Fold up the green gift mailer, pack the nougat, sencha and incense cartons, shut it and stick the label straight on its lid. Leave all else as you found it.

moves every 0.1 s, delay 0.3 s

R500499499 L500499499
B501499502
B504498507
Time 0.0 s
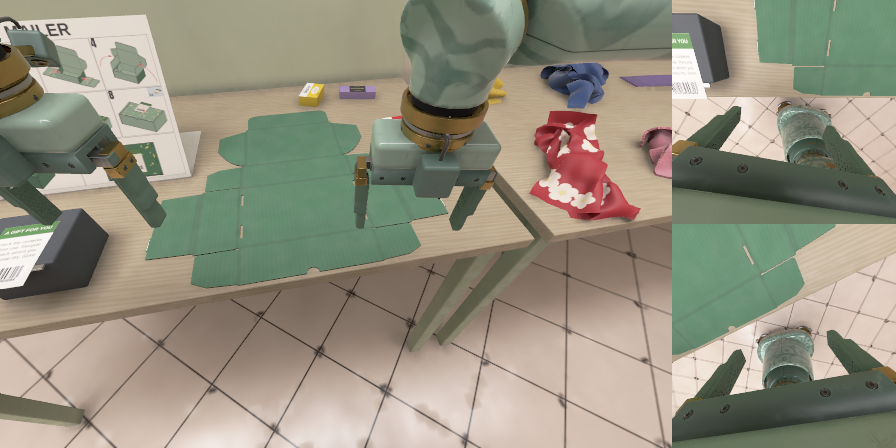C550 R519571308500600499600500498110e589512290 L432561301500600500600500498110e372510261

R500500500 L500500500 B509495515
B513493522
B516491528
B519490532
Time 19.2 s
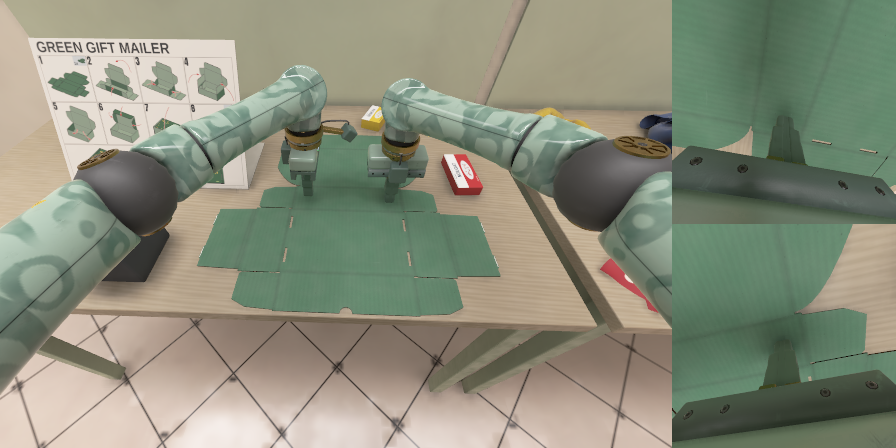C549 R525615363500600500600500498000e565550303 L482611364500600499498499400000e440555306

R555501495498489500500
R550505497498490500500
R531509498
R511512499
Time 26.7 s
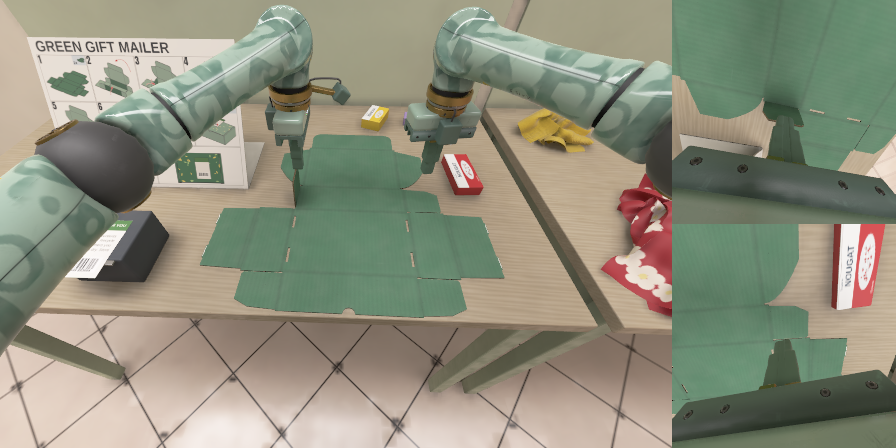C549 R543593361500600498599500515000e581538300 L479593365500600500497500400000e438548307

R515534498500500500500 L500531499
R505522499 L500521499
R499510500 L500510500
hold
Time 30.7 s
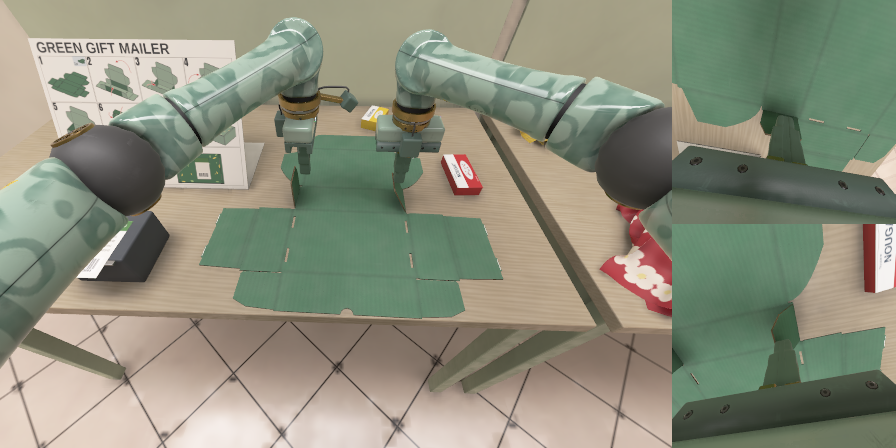C549 R528596361501600501600499496000e571542303 L480593365500600501498501400000e439549307

R485506455 L465508457500491500500
R486509454 L475517453
R491515454 L481523451
R495520454 L483524449
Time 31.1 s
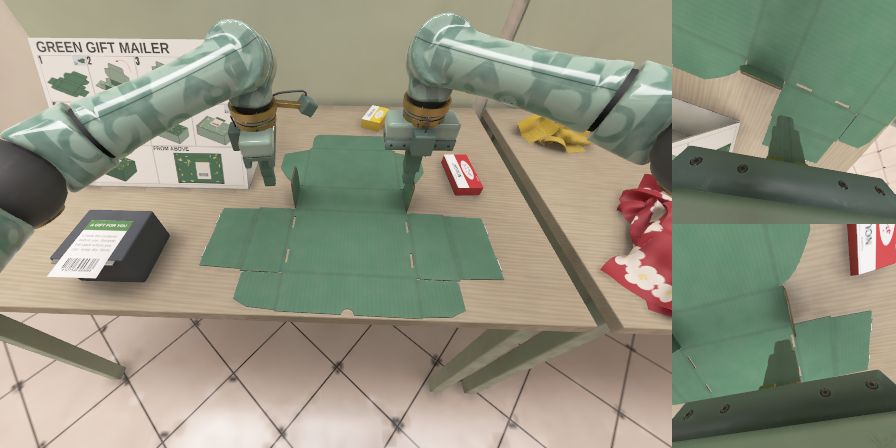C550 R529592351501600501600499496000e580537301 L463592351500600505515504401000e413550303

R497522454 L485524449
R498522455 L485525449
R498522455 L484525448
R497522454 L485524451
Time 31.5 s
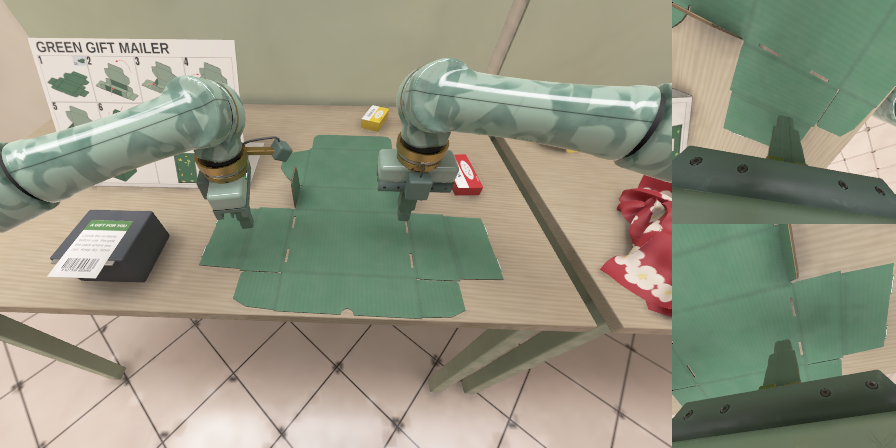C550 R526599332501600501600499496000e588538297 L455601331500600505517504402000e395554294

R497522454 L491522468
R498522458 L497518487
R499520474 L500511498
R500517490
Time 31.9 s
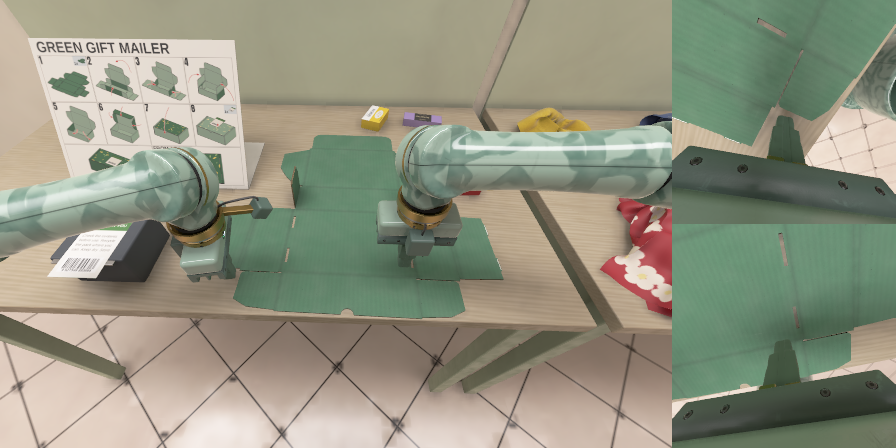C550 R525607316501600501600499496000e594542295 L450610313500600504517504402000e383559284

R500511498
hold
hold
R501506498500501500500 L504503497e502506501
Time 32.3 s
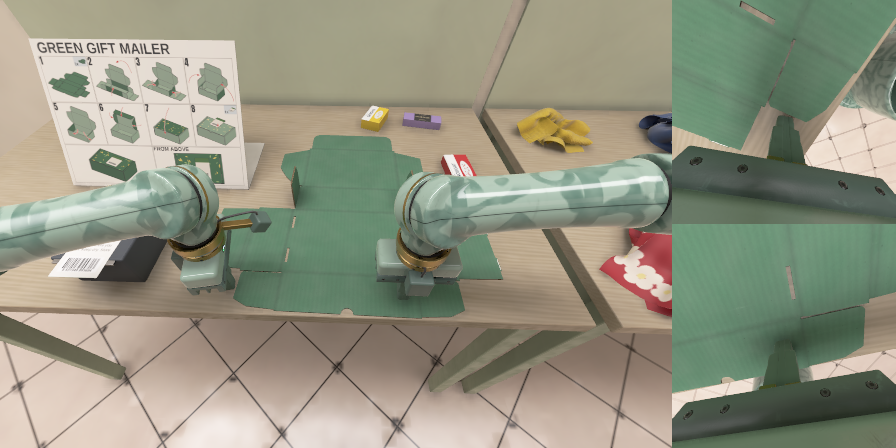C549 R524615305501600501600499496000e595546294 L449614310500600504517504402000e382562282

R501506497 L507502496498500500500
R501506497499501500500 L508498496491500500500
L506493497485499500500
L504489499482499500500
L504488500482501500500
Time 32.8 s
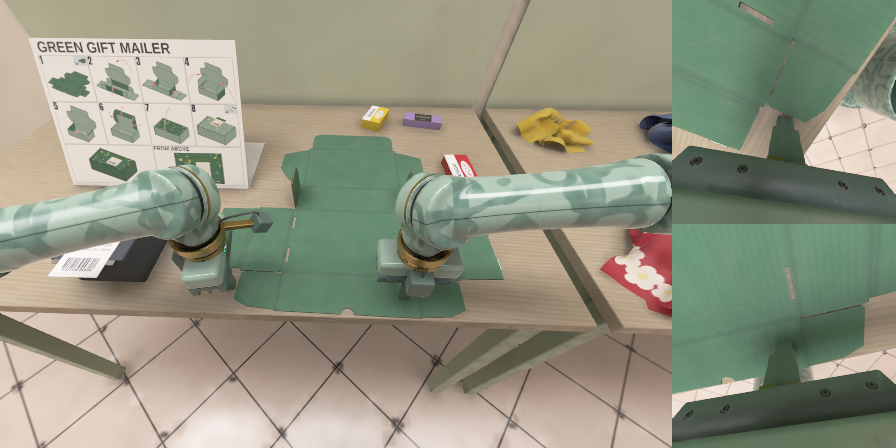C549 R525614305501600501600499495000e596546294 L450614310500600504517504402000e383562282

L505488501487508498500
L507487501493514496500
L508486501497517494500
L508485502500518494500
